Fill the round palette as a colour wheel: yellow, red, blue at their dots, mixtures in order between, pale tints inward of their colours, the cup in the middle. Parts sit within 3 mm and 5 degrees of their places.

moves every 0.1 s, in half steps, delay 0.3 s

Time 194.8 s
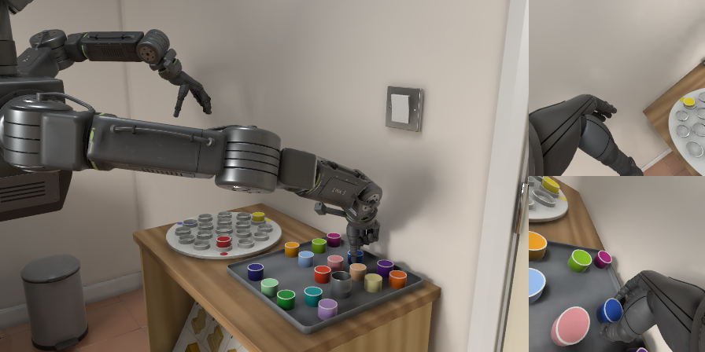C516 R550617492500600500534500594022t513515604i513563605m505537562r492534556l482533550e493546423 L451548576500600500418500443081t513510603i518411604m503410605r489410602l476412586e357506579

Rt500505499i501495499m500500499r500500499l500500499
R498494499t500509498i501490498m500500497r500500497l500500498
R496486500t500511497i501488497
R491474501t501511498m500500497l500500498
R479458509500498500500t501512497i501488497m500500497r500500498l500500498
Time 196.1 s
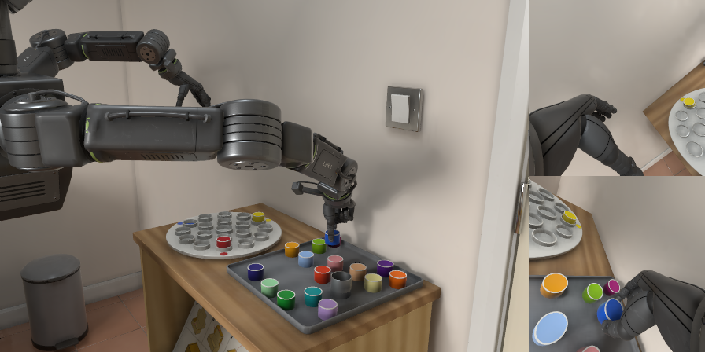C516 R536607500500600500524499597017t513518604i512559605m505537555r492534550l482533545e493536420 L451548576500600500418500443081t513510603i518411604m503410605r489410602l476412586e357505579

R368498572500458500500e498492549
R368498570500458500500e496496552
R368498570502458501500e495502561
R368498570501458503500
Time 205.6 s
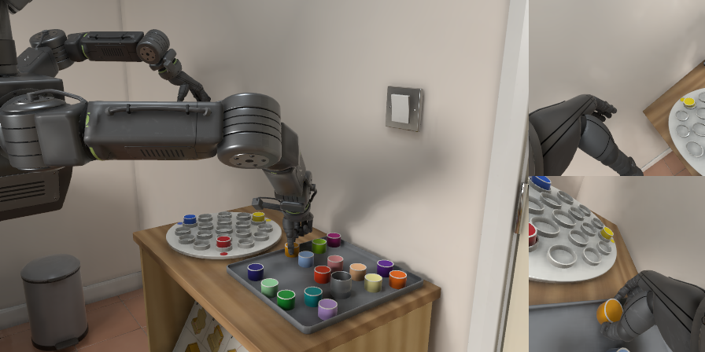C516 R516617504500600500517500599021t512516605i513563605m505537562r492534555l482533550e493534420 L451548576500600500418500443081t513510603i518411604m503410605r489410602l476412586e357505579

Rt501504499i501496499
R498496499t501509498i501491498m500500498r500500498l501500498
R496486500t500512497i501488497m500500497
R494474504r500500498
R488458519t500512498m500500497r500500498l500500498
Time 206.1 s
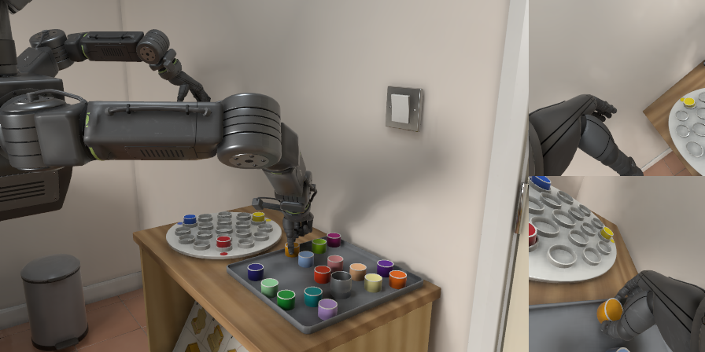C516 R516617504500600500517500599019t513517604i513561605m505537562r492534555l482533549e493534420 L451548576500600500418500443081t513510603i518411604m503410605r489410602l476412586e357505579

R480448539r500500498
R465448572t502512498m500500497r500500498l500500498
R453456600e495486576
R442472621m500500497r500500498l501501498
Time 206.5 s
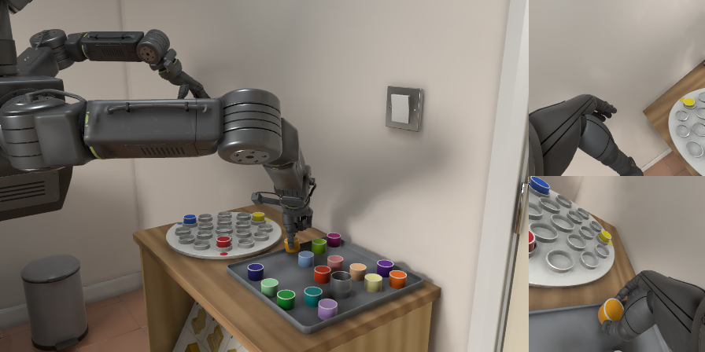C516 R515613505500600500517500599017t512518604i513560605m505537558r492534552l482533547e493533420 L451548576500600500418500443081t513510603i518411604m503410605r489410602l476412586e357505579

R439488631
R442502623
R448512606m500501498r500501498l500501499
R462518578e478520577
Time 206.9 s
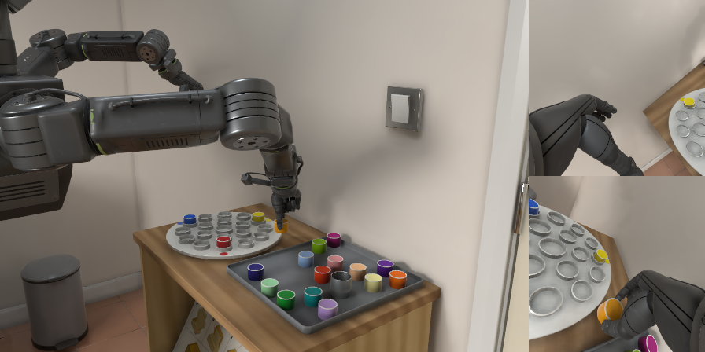C516 R508607520500600499517501599017t513518604i513560605m505537555r492534550l482534545e493529430 L451548576500600500418500443081t513510603i518411604m503410605r489410602l476412586e357505579

R473522550e482520560
R485518526
Rt500511498r499501499l499500499
hold
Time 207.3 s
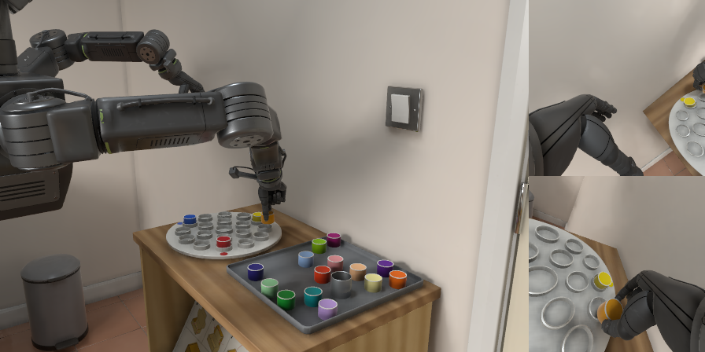C516 R501609536500600499517501599018t513518604i513560605m505538553r492535548l482535544e490532445 L451548576500600500418500443081t513510603i518411604m503410605r489410602l476412586e357505579

hold
hold
R498500495
R499502493
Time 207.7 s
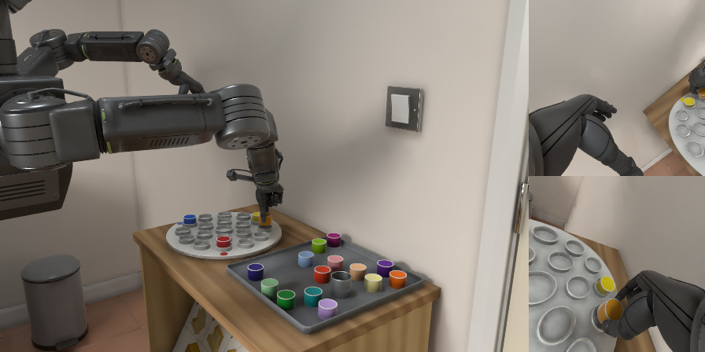C516 R500611539500600500517500599018t512518604i513560605m505538553r491536547l481535543e488533450 L451548576500600500418500443081t513510603i518411604m503410605r489410602l476412586e357505579

R499504493
R500508496
R500516496
R499520497
R499520497
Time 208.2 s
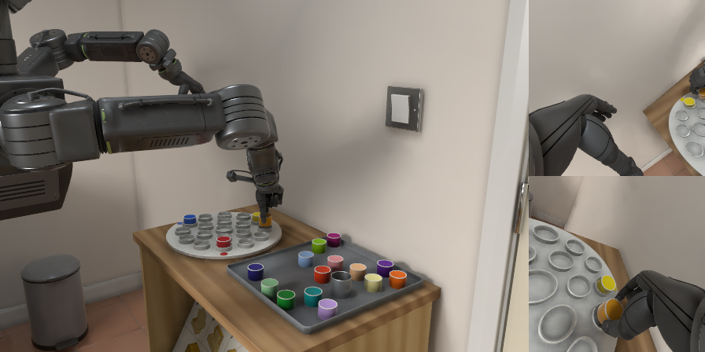C516 R500611539500600500517500599018t512518604i513560605m505538553r491536547l481535543e488533449 L451548576500600500418500443081t513510603i518411604m503410605r489410602l476412586e357505579

R499516497
hold
Rt499513497
hold
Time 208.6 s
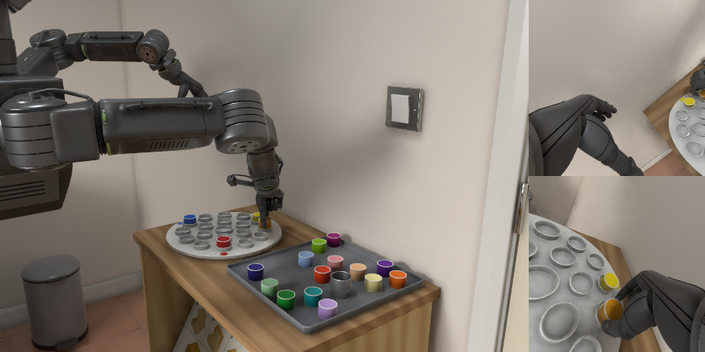C516 R500614539500600500517500599018t513518605i513559605m505538553r491536547l481535543e488535450 L450548576500600500418500443081t513510603i518411604m503410605r489410602l476412586e357505579

hold
hold
R499502497t500506499i501495499
Rt501500500i500499500
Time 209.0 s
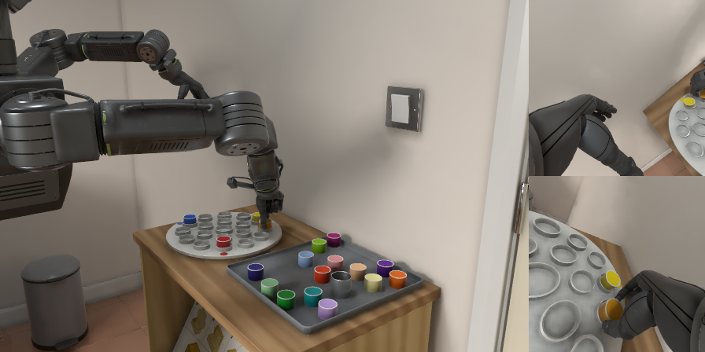C516 R500615538500600500517500599018t512518604i513559605m505538553r491536547l481535543e488536450 L451548576500600500418500443081t513510603i518411604m503410605r489410602l476412586e357505579

Rt500499500i500501500
R499500497t500498500i500501500
R500488496t500498500i500502500
R504474491t500497500i500503500
R516462476500504500500t500495500i500505500m500499504r500500501l501499503
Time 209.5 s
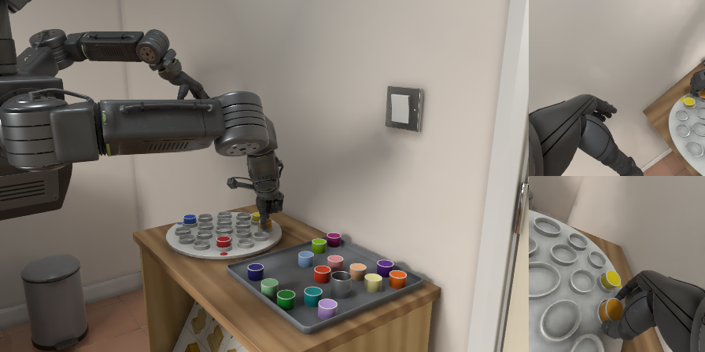C516 R500616538500600500517500599020t512517605i513561605m505538553r491536547l481535543e488536450 L451548576500600500418500443081t513510603i518411604m503410605r489410602l476412586e357505579

R532458459500506500500t500496500m500500505r501497503
R557462433500514500500m500500505r500498505l501499505e518474440
R577470410500520500500m500500505r500499503e519476426
R592482395500526500500t501500500m500499504r500500502e518480419
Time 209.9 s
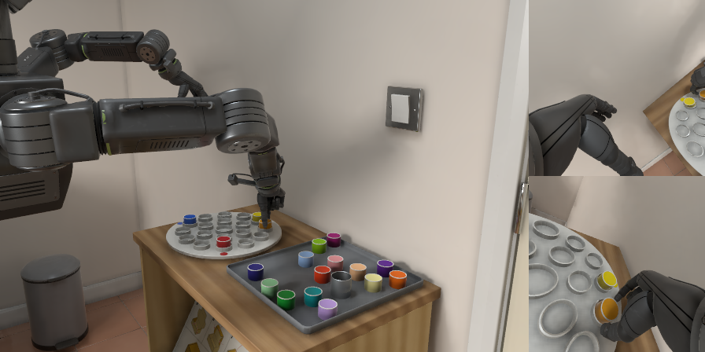C516 R501612537500600500518500598026t512513605i513565605m505537555r491536548l481534544e489535449 L451548576500600500418500443081t513510603i518411604m503410605r489410602l476412586e357505579

R599490387500530500500m500499503r500500502l500500501e515490415
R600496385500532500500m500500502r500499502l500500501e511496418
R602496386500534500500r500500502l500500501e509508419
R603498384500536500500r500500502l500500501e505518418
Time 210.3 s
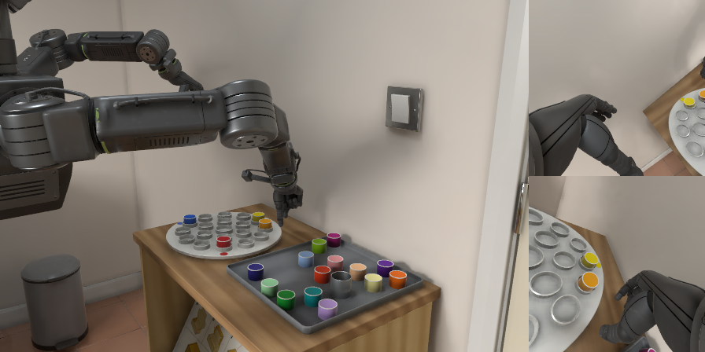C516 R513608524500600500528500596028t512511604i513567605m505536561r492534552l482533548e492531438 L451548576500600500418500443081t513510603i518411604m503410605r489410602l476412586e357505579

R603500384500538500500e502520425
R603500384500538500500e500518435
R601500383500538500500e499512448
R601498383500536500500
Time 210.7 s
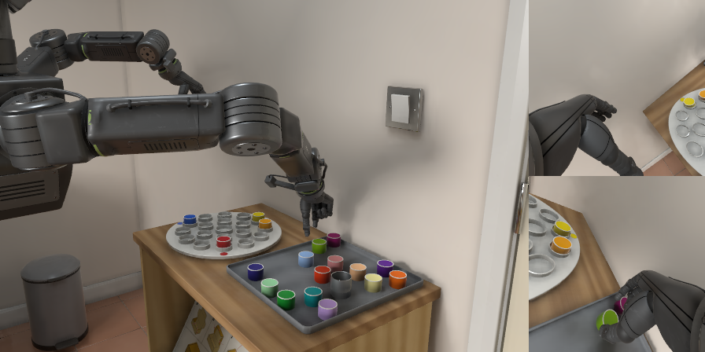C516 R529608507500600500545500589028t513511604i513567605m505537562r492533555l482533549e493531425 L451548576500600500418500443081t513510603i518411604m503410605r489410602l476412586e357505579

R600498385500536500500
R602498386498534499500
R599502387498530499500
R591506397499526497500
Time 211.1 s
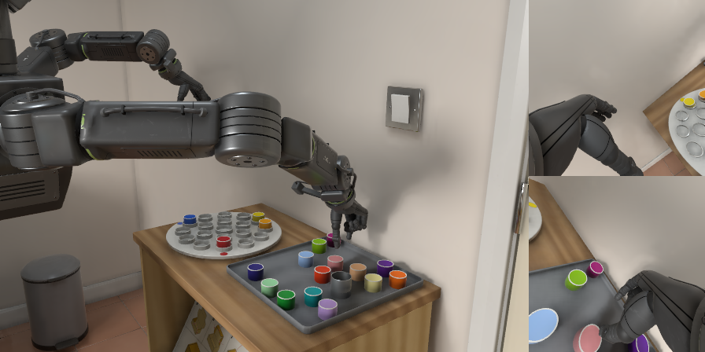C516 R545608490499600500561500579028t513511604i513567605m505537562r492533555l482533549e493533415 L451548576500600500418500443081t513510603i518411604m503410605r489410602l476412586e357505579

R577512410501520498500
R557518434501514498500
R538520455
R519516475
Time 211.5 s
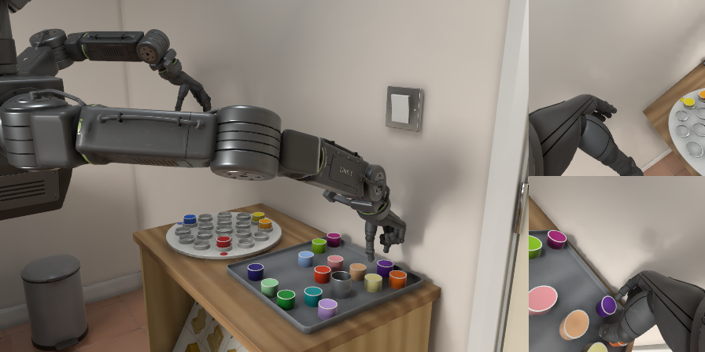C516 R561608473499600500573500568028t513511604i513567605m505537562r492533555l482533549e492537410 L451548576500600500418500443081t513510603i518411604m503410605r489410602l476412586e357505579

hold
R501502496
hold
hold
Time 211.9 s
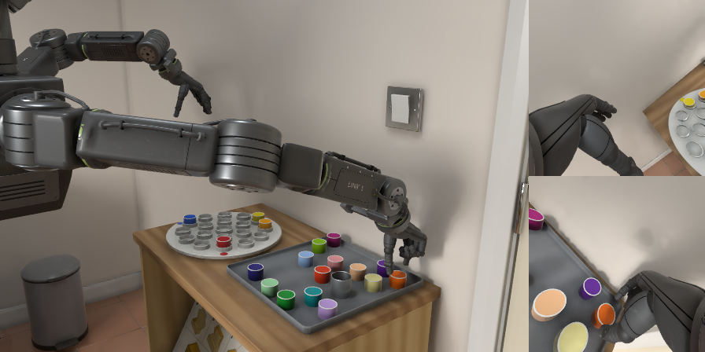C516 R567611466500600501576500565028t513511604i513567605m505537562r492533555l482533549e492541410 L451548576500600500418500443081t513510603i518411604m503410605r489410602l476412586e357505579

hold
R496510500
R496520500e501510513
R496528500e501512518
R496528499e501512518
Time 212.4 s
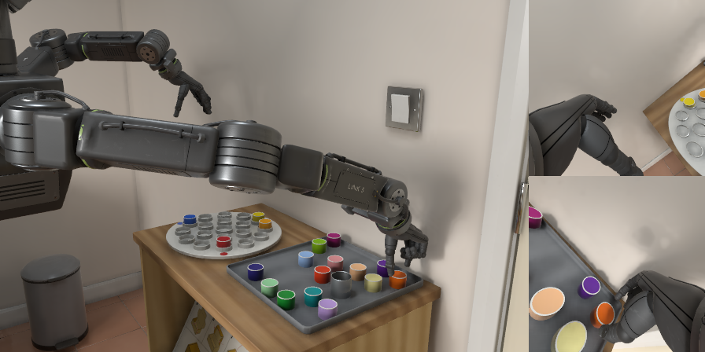C516 R567612466500600501576500565028t513511604i513567605m505537562r492533555l482533549e492542410 L451548576500600500418500443081t513510603i518411604m503410605r489410602l476412586e357505579

R496520499e501512513
Re501510509
hold
hold
